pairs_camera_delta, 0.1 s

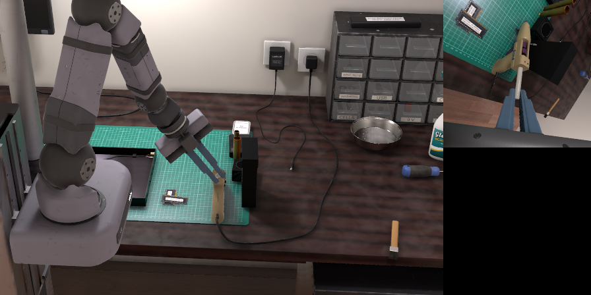R -11 66 1775, 53 66 53, 78 -63 0, 9. Camera 1175, 1 -84 -55

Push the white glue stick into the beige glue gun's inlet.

position x=+0 y=+0 z=+5 grip=-9
